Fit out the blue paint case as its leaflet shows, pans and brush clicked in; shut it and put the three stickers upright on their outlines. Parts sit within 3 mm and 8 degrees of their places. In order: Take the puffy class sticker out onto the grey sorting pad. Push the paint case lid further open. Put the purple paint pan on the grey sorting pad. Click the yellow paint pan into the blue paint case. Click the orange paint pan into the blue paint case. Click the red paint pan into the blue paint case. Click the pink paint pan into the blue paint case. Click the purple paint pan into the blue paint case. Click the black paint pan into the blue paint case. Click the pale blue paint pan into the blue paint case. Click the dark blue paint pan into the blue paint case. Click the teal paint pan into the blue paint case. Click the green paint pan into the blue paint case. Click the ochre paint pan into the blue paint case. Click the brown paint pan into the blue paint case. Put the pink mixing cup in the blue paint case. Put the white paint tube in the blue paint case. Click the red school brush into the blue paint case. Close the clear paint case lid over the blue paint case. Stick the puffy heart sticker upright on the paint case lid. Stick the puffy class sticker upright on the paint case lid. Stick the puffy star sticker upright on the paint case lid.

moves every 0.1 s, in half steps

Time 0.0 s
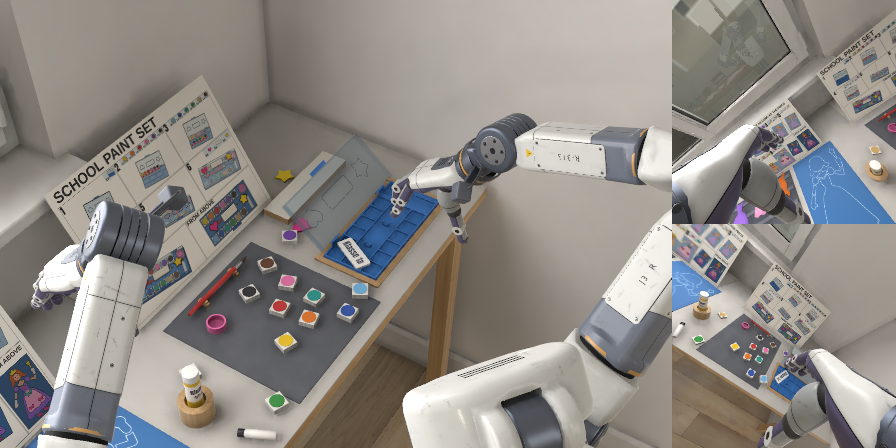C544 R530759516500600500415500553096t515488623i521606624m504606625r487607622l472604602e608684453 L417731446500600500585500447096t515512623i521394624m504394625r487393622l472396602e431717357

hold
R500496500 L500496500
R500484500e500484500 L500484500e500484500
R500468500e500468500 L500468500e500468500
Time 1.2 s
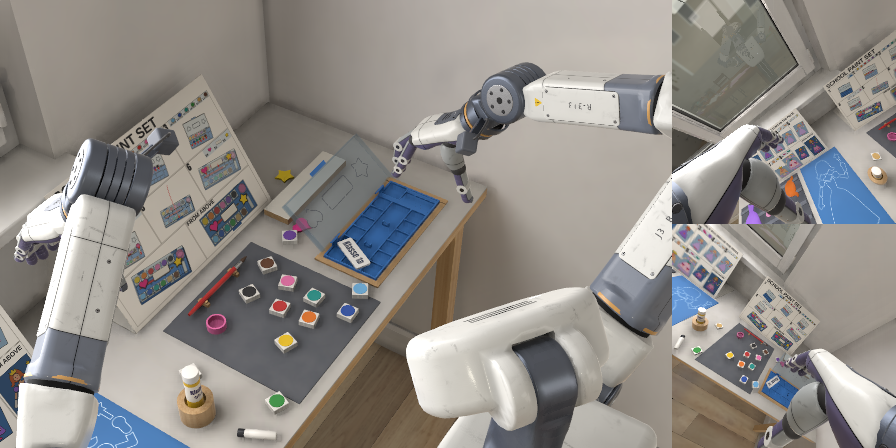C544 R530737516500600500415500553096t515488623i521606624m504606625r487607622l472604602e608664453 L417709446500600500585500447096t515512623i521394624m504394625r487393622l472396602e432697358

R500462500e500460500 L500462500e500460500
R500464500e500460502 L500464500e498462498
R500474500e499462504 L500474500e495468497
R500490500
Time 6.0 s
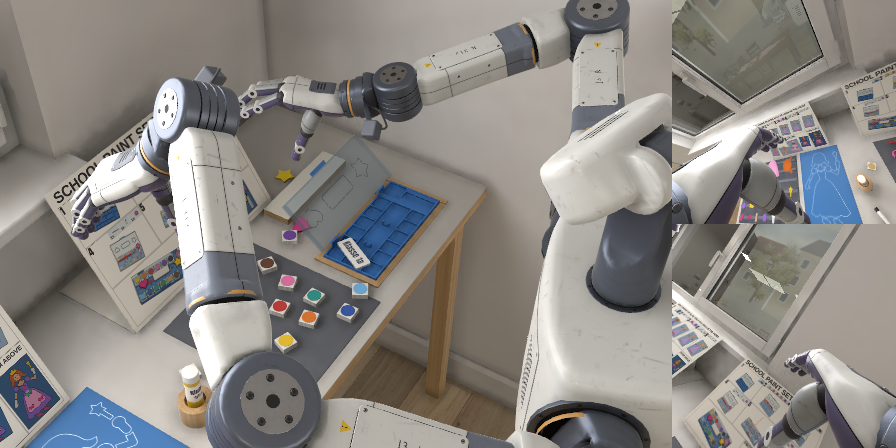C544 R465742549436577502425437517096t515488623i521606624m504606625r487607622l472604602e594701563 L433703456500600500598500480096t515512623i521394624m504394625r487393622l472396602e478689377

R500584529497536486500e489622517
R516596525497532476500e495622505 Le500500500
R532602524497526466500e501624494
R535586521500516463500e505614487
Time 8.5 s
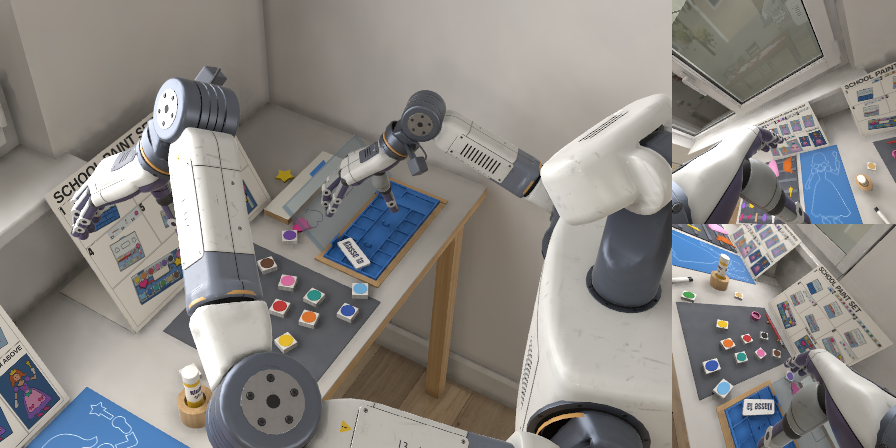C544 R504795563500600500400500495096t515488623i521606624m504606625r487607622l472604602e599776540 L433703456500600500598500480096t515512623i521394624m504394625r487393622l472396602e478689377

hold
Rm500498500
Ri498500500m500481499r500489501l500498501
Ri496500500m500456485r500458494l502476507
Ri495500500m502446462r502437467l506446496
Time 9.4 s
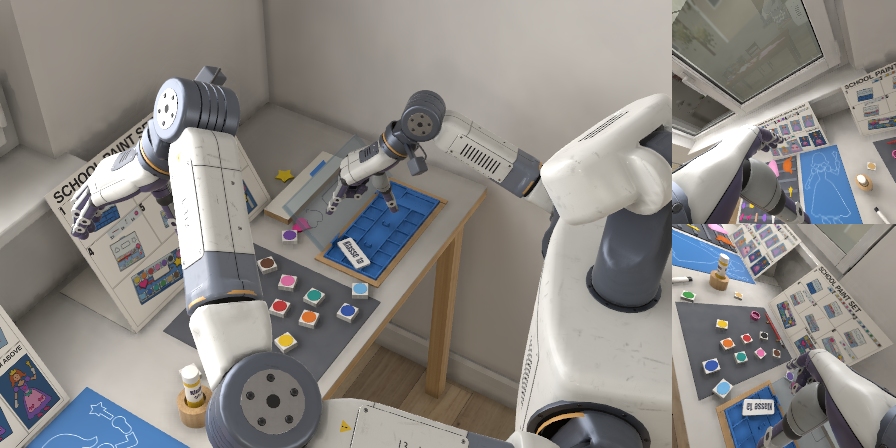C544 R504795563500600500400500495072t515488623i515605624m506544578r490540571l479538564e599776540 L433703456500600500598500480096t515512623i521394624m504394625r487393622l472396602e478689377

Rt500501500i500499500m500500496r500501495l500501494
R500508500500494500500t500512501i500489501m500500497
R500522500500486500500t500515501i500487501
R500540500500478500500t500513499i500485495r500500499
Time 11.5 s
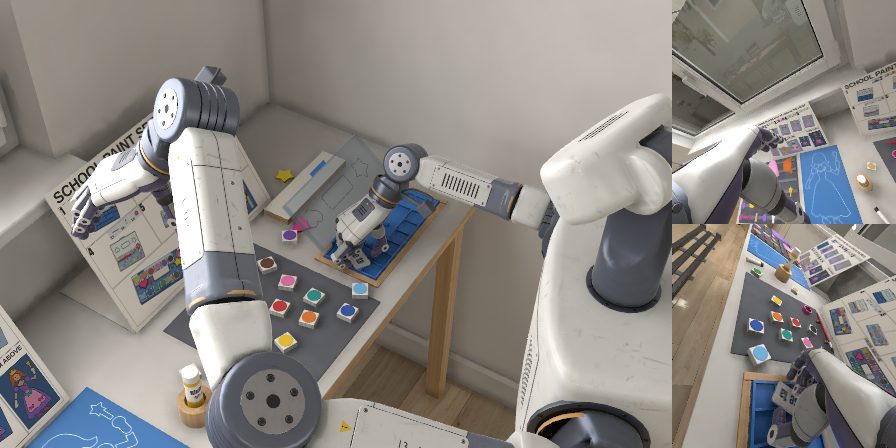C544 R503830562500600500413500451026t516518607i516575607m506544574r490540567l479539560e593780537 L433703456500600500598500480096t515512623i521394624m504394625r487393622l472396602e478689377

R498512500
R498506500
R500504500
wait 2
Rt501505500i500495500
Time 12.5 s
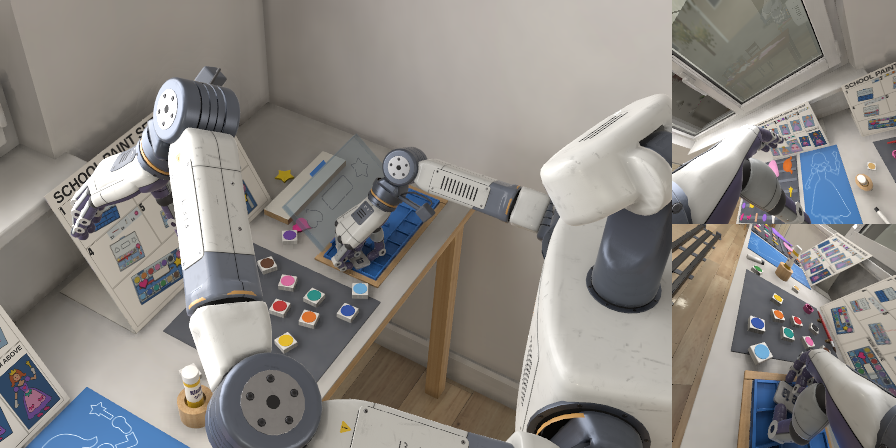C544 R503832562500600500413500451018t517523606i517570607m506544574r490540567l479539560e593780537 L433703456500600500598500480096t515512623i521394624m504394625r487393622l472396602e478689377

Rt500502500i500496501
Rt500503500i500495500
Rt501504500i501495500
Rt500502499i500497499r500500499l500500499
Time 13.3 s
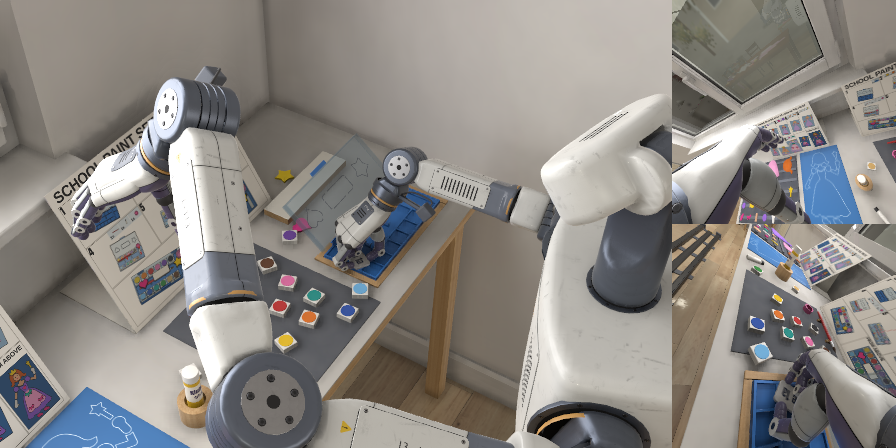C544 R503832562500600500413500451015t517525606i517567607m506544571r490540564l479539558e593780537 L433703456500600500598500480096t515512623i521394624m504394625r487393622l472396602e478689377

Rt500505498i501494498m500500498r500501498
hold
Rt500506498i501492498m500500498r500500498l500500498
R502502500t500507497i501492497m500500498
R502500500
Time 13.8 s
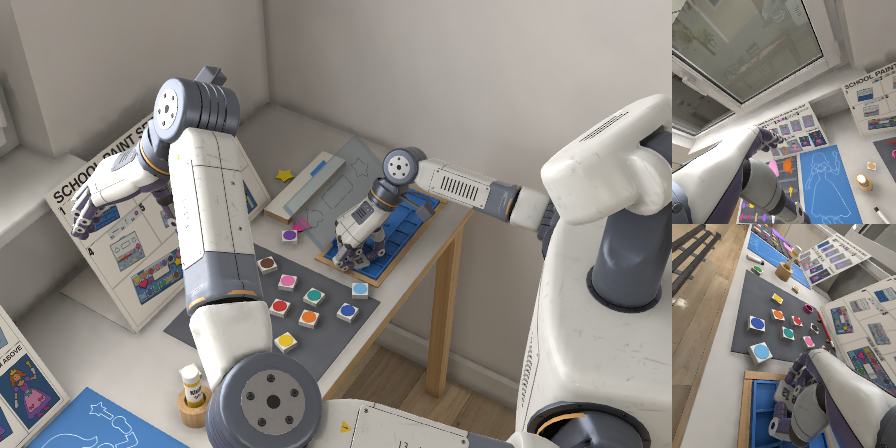C544 R503832562500600500413500451015t517525607i517567608m506544569r491541561l479540555e593780537 L433703456500600500598500480096t515512623i521394624m504394625r487393622l472396602e478689377

R502496500t501509497i502491497m500500498r499501499l500501499
R500494502
R498492502t501510496i502489496r500501498l500501499
R498490502
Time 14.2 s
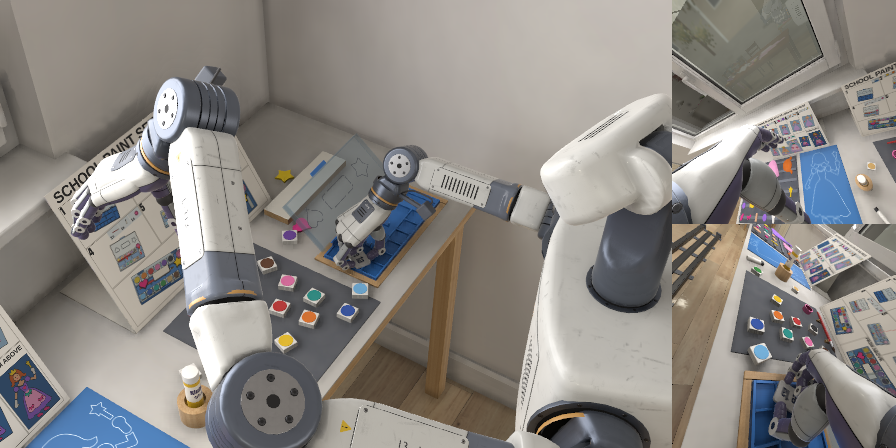C544 R503831562500600500413500451015t517525607i518567608m506544567r490542560l478541554e593780537 L433703456500600500598500480096t515512623i521394624m504394625r487393622l472396602e478689377

R498488500t501512496i502488495m500501499l500500499
R500488502
R498486502t501513495i502487494m500501498r500500499
R498484502t501514494i501486494l500500499
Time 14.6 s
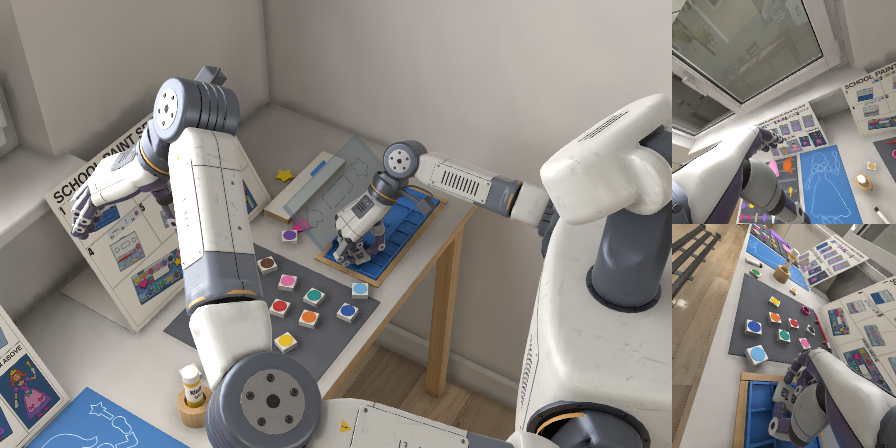C544 R503828563500600500413500451015t517525607i519567608m506545566r490542559l478541553e593779538 L433703456500600500598500480096t515512623i521394624m504394625r487393622l472396602e478689377

R497482505
R495480507t501516493i502485493m500500499r499501499
R494476511
R493474514t501517493i503484492m500500499r500501498l501501499
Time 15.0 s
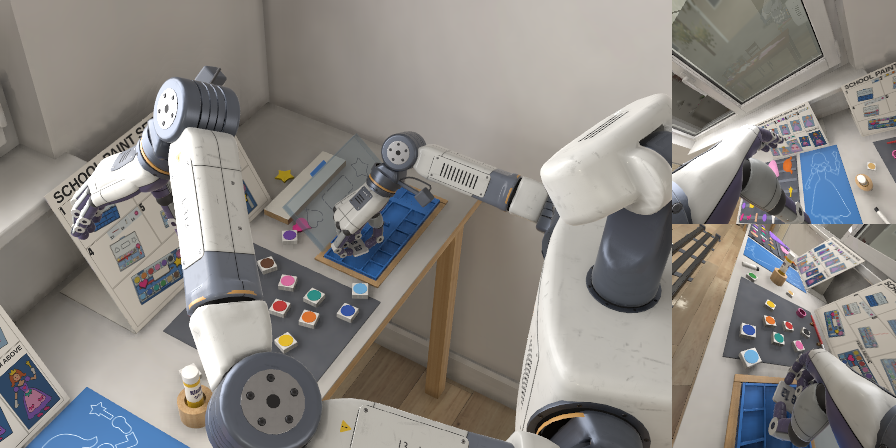C544 R502823564500600500413500451015t517525607i517567608m506545564r490543558l478541552e592778540 L433703456500600500598500480096t515512623i521394624m504394625r487393622l472396602e478689377

R490468519
R487466517500498500500
R488468503500490502500
R492474483502480502500
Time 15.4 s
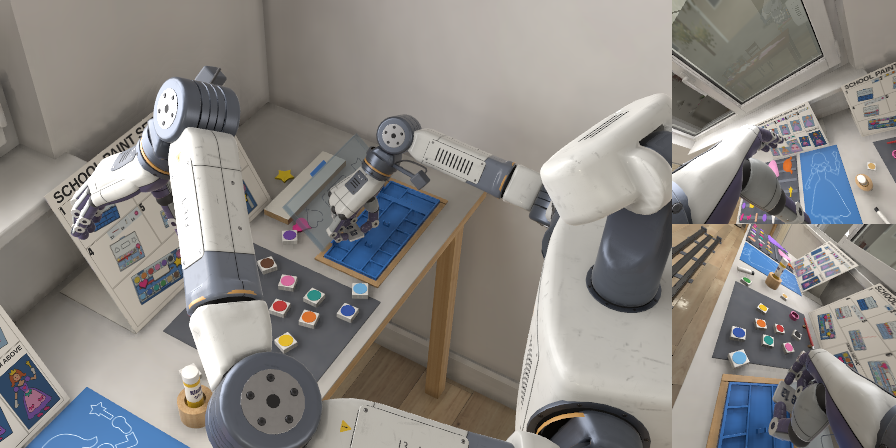C544 R500817567500600500414500448015t517525607i517567608m506545564r490543556l479542551e589775543 L433703456500600500598500480096t515512623i521394624m504394625r487393622l472396602e478689377

R492486463502472502500
R489496451502466502500
R488504445502462502500
R488506443500462502500
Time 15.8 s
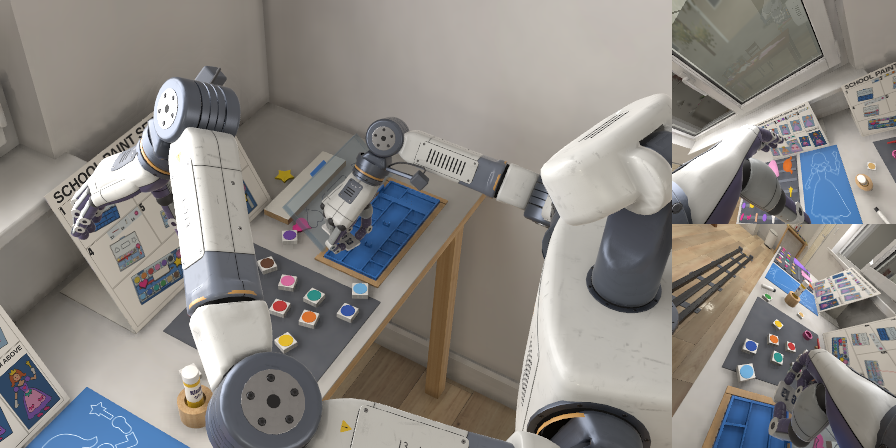C544 R498815558498600502429500429015t517525607i517567608m506545564r490543556l479542551e587774544 L433703456500600500598500480096t515512623i521394624m504394625r487393622l472396602e478689377

R488508443500462502500
R488508443501460504500
R486508446501462504500
R488508443501462504500
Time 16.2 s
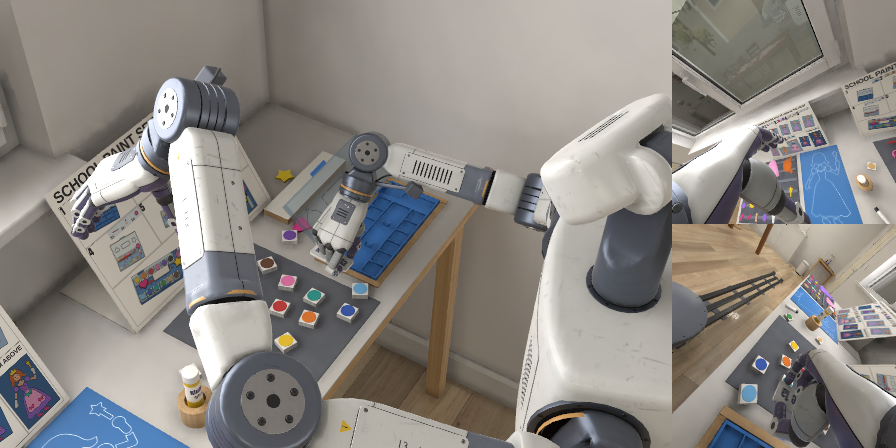C544 R495817546495600502452500412015t517525607i517567608m506545564r490543556l479542551e582776543 L433703456500600500598500480096t515512623i521394624m504394625r487393622l472396602e478689377

R488508443501460504500
R488506443500460502500
R486506444500462502500
R486508444501462504500
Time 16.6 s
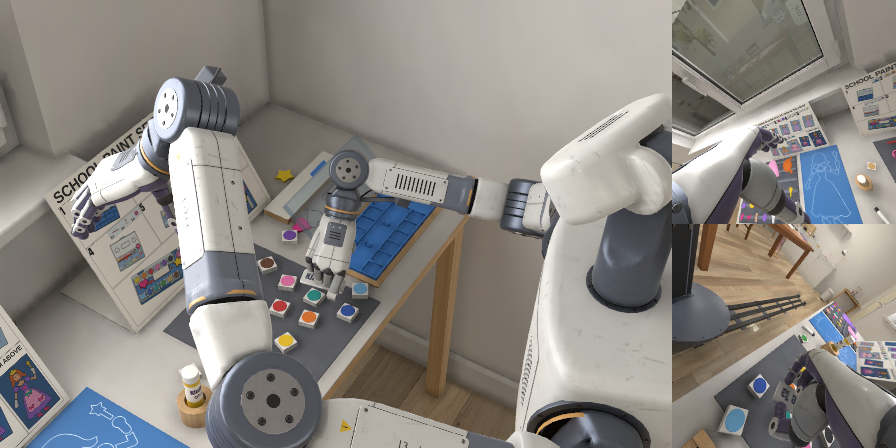C544 R492818533493600502479500402015t517525607i517567608m506545564r490543556l479542551e575777542 L433703456500600500598500480096t515512623i521394624m504394625r487393622l472396602e478689377

R488508445501462504500
R488508445499462504500
R488508443498462502500
R488508443498460502500e458512478
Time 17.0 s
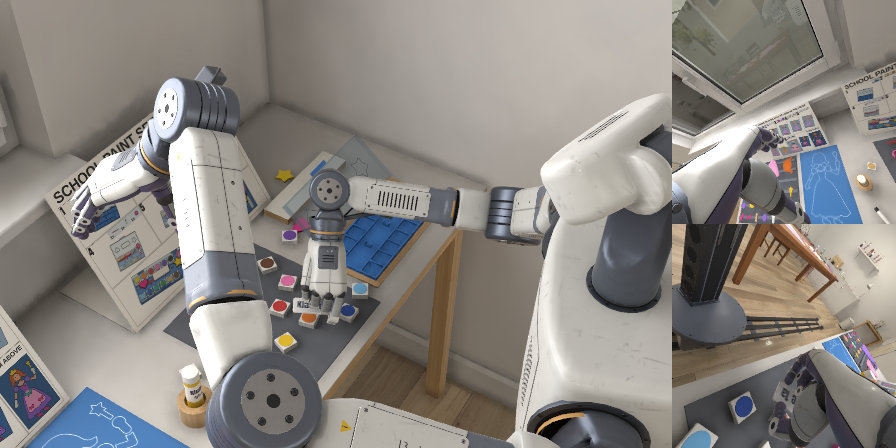C544 R489820521490599499508500400015t517525607i517567608m506545564r490543556l479542551e568779539 L433703456500600500598500480096t515512623i521394624m504394625r487393622l472396602e478689377

R488506445499462504500
R488508443499462504500
R487510448498464502500e459496491
R487514452498466502500e462490496
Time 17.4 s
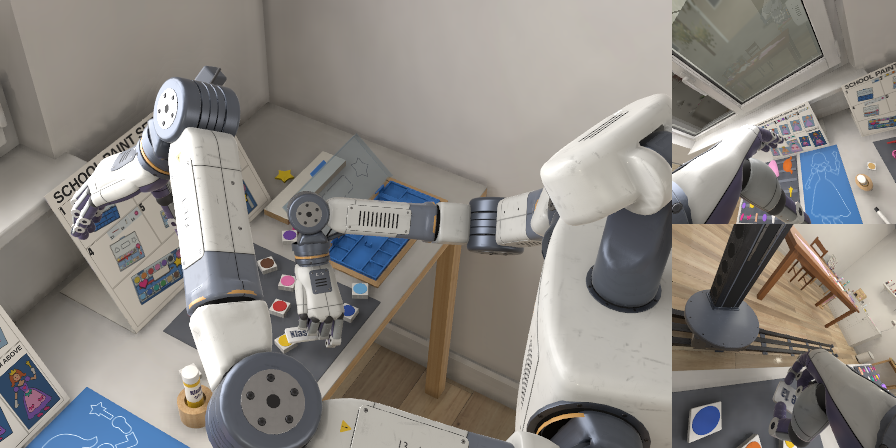C544 R486822509488599495535500406015t517525607i517567608m506545564r490543556l479542551e559780535 L433703456500600500598500480096t515512623i521394624m504394625r487393622l472396602e478689377

R490524465498474502500
R495534479500484500500
R500534490500494500500
R500528498
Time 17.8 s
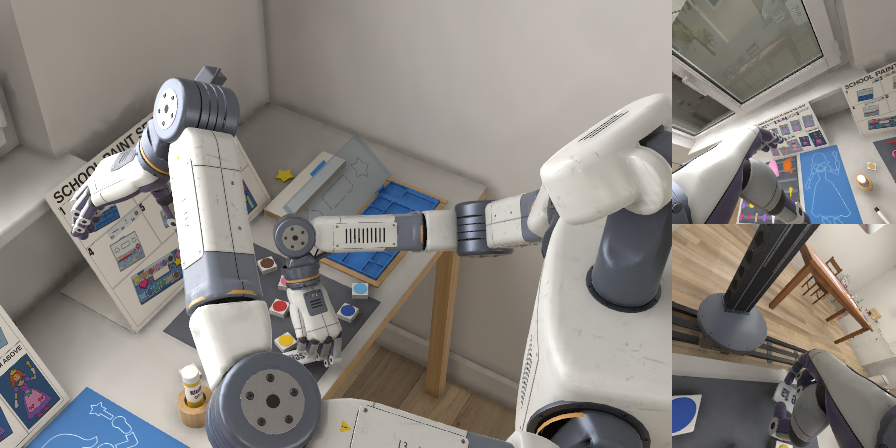C544 R485828504488599493548500412015t517525607i517567608m506545564r490543556l479542551e555780533 L433703456500600500598500480096t515512623i521394624m504394625r487393622l472396602e478689377

R500522500
R500518500
R500514500
R500510500
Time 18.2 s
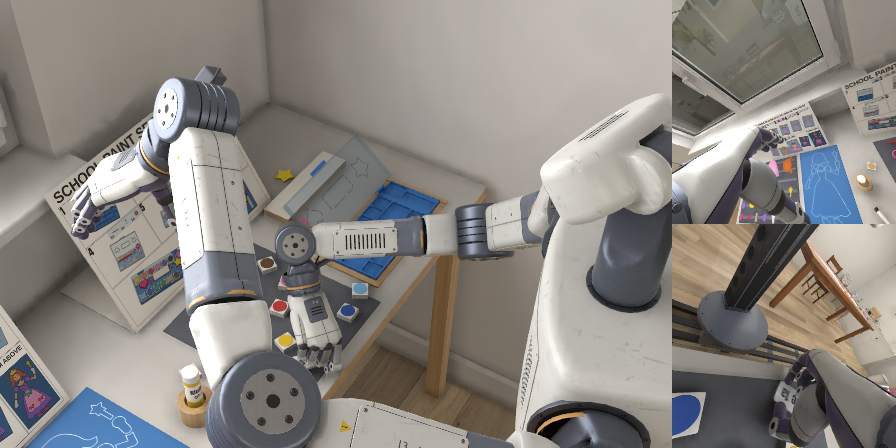C544 R485832504488599493547500412015t517525607i517567608m506545564r490543556l479542551e555781532 L433703456500600500598500480096t515512623i521394624m504394625r487393622l472396602e478689377

hold
hold
Rt501516493i503485493m500500499
Rt500508497i501492497
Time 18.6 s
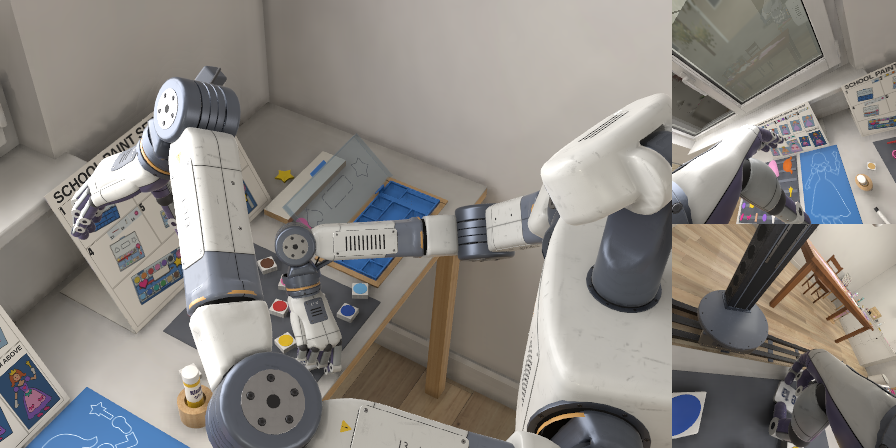C544 R485832504488599493547500412015t517525607i517567608m506545563r490543556l479542551e555781532 L433703456500600500598500480096t515512623i521394624m504394625r487393622l472396602e478689377

Rt500499500i499500500m500500501
Rt500497500i500502500m500500501
Rt500495501i500505500
Rt499492500i499509499m500499503r500499502l500499501
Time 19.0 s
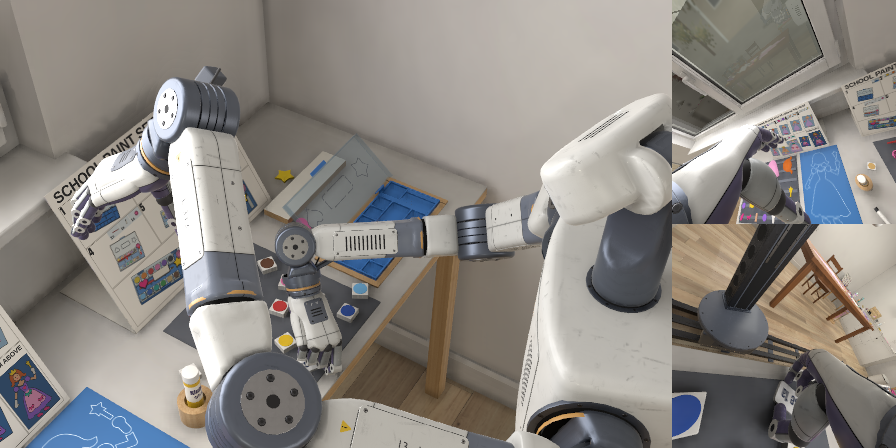C544 R485833504488599493547500412019t517522607i517569608m506545564r490543556l479542551e555781532 L433703456500600500598500480096t515512623i521394624m504394625r487393622l472396602e478689377

Rt499495499m500499506r500497504l501497503
Rt499498499i499504500m500500506r500498506l500498505
Rm500500506r500499505l500500504
Rt500501500m500500504r500500504l500499503
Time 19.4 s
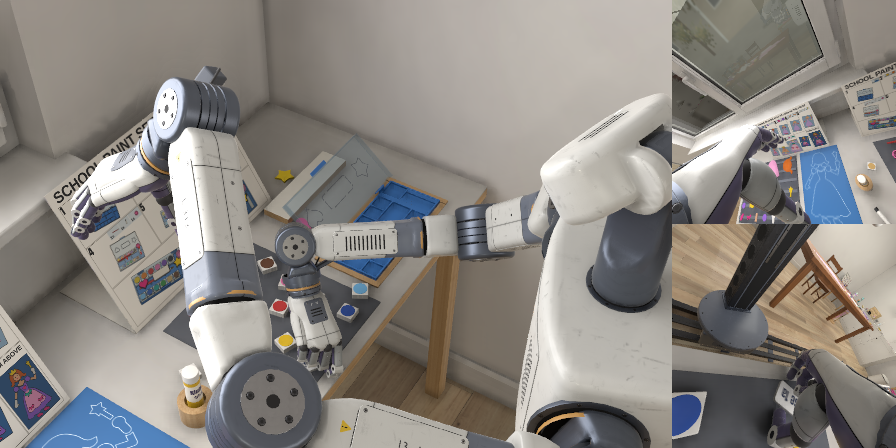C544 R485833504488599493547500412027t516518607i516576608m506544571r490540562l479539556e555781532 L433703456500600500598500480096t515512623i521394624m504394625r487393622l472396602e478689377

Ri500499500m500499503l500500502
Rm500500502r500500502l500500502
Rr500500502
Ri500498500l501500502
R500482500500502500500t500502499i500498499
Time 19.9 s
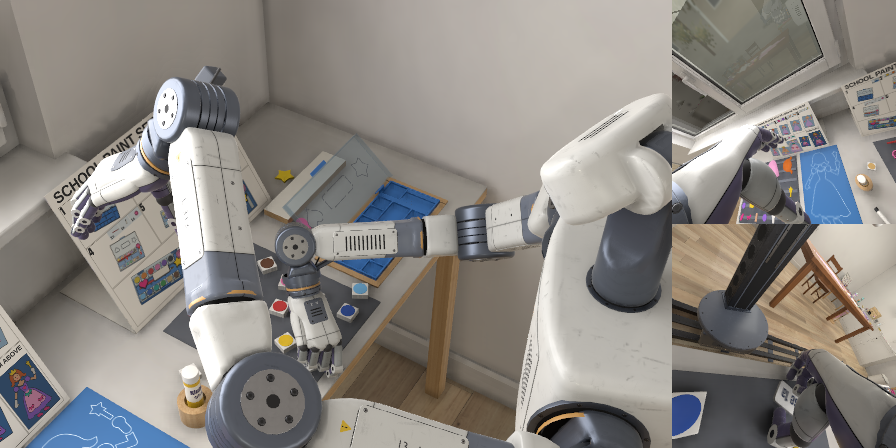C544 R485833504488599493547500412026t516518607i516575608m506544574r490540566l479539559e555781532 L433703456500600500598500480096t515512623i521394624m504394625r487393622l472396602e478689377

R500454500500506500500t501507498i501493497m500500498r500500498l500500499
R500428500500510500500t500502499i500497499m500499500r499500500l500500499
R500410500500514500500t501506499i501493498m500500498r500500498l500500498
R500400508502520498500t501501501i500500502m500500501r500500501l500500501e505464542
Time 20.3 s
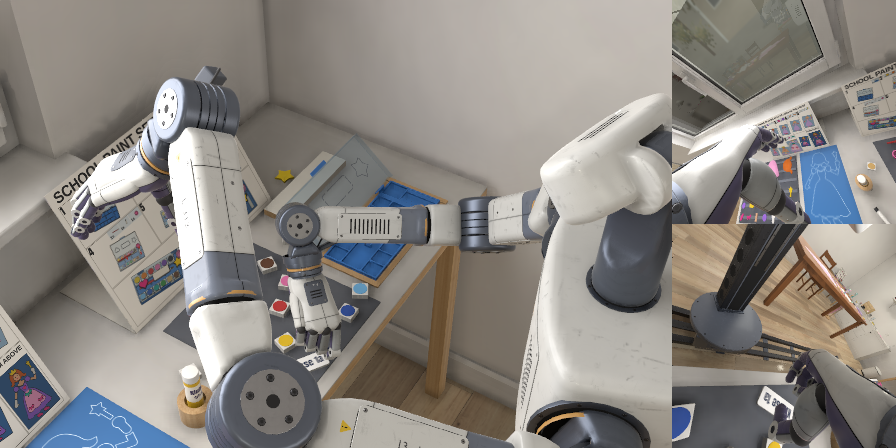C544 R485818504487599494541500409018t516523605i517569606m506543573r490540565l479539558e556779536 L433703456500600500598500480096t515512623i521394624m504394625r487393622l472396602e478689377

R500406518502526498500t501503500i501496500m500500499r500501500l501500500e510458545
R501430531500532498500t500499501i499503502m500500501r500500502l500500501
R499462541500536498500m500500501r500500501l500500501
R498488549500536498500
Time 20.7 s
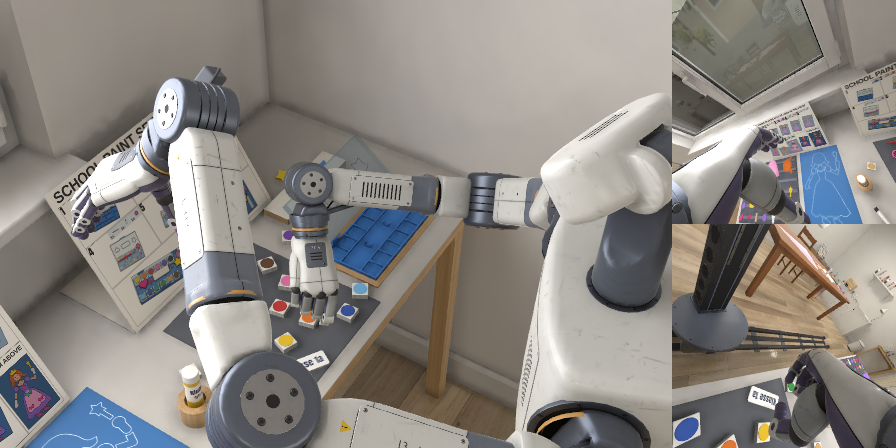C544 R485803510488599498519500402017t517524606i517570608m506543574r490540566l479539559e560772543 L433703456500600500598500480096t515512623i521394624m504394625r487393622l472396602e478688377

R497496554500536498500t500499500i500501500
R498500556500538498500
R499502553500538498500
R499502553500536498500
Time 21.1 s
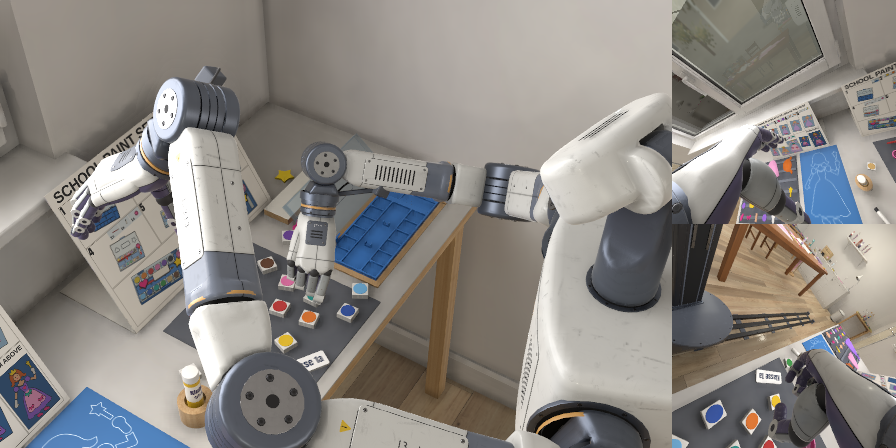C544 R485803522489599501492500400018t517524606i517571608m506543574r490540566l479539560e567770546 L433703456500600500598500480096t515512623i521394624m504394625r487393622l472396602e478688377

R497500554500536498500
R497500554500536498500e526500505
R499500553500536498500e525504501
R497500554500538500500e523500503
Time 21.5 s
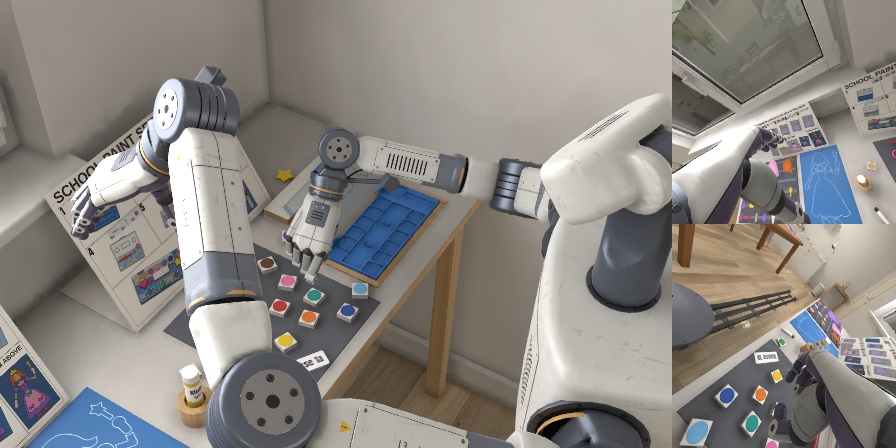C544 R484803533491600502466499406018t517524606i517571608m506543574r490540566l479539560e572770548 L433703456500600500598500480096t515512623i521394624m504394625r487393622l472396602e478689377

R498500556502538498500e522496506
R500500555502538498500
R497500554500536500500
R497500554500536498500
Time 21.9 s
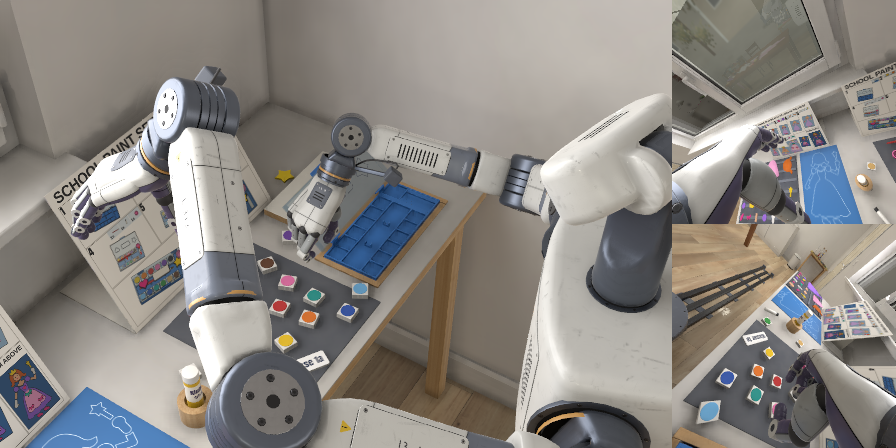C544 R484803545493600505441500419018t517524606i517571608m506543574r490540566l479539560e577769549 L433703456500600500598500480096t515512623i521394624m504394625r487393622l472396602e478689377

R497500554500536498500
R499500553500538500500
R499500553498538500500
R497500554498536498500
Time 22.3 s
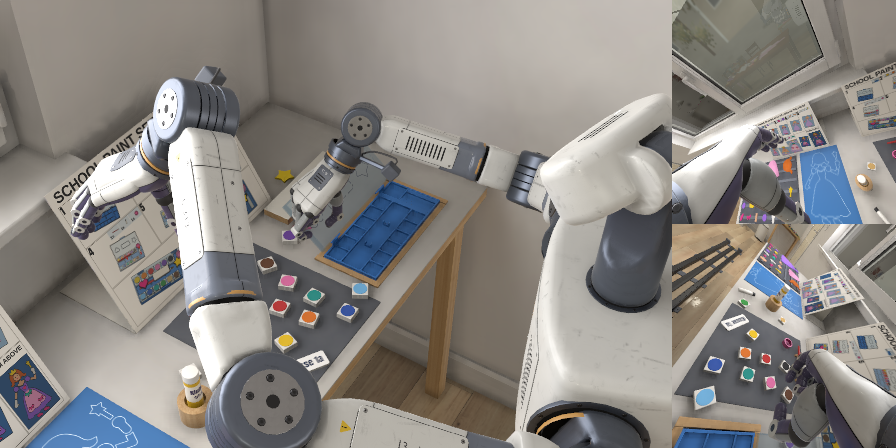C544 R484803557496600505421500439018t517524606i517571608m506543574r490540566l479539560e580768550 L433703456500600500598500480096t515512623i521394624m504394625r487393622l472396602e478689377

R497500554500536498500
R498500556500538500500
R497500554500538500500
R500500555500538498500
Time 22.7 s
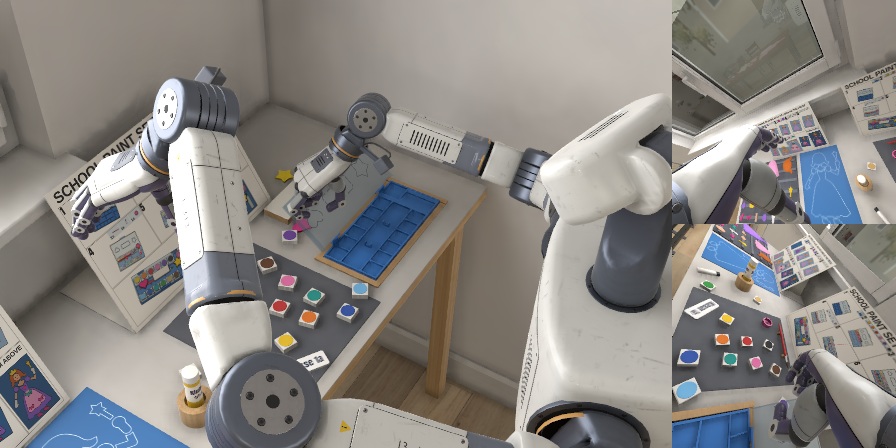C544 R484803568498600504407500463018t517524606i517571608m506543574r490540566l479539560e581767550 L433703456500600500598500480096t515512623i521394624m504394625r487393622l472396602e478689377

R500500555498536498500
R497500554498536500500
R497500554500538500500
R497500554500536500500
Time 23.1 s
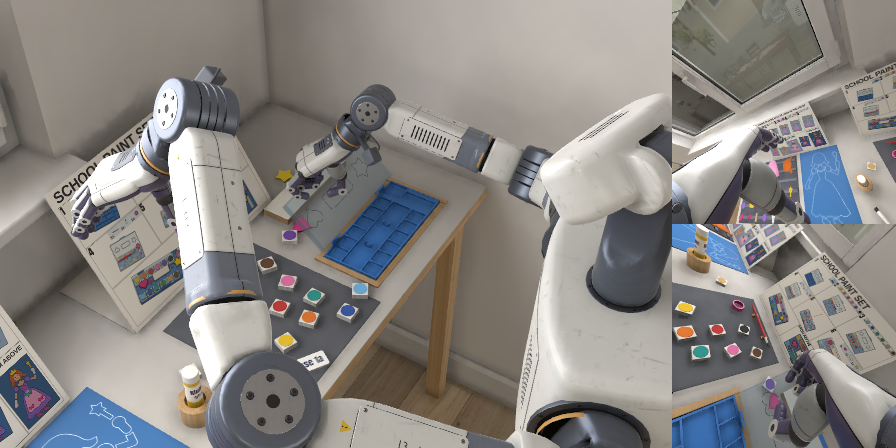C544 R483803580500600503401500489018t517524606i517571608m506543574r490540566l479539560e580767550 L433703456500600500598500480096t515512623i521394624m504394625r487393622l472396602e478689377

R498500556500536500500
R497500554498536500500
R499500553498538500500
R499500553500538500500
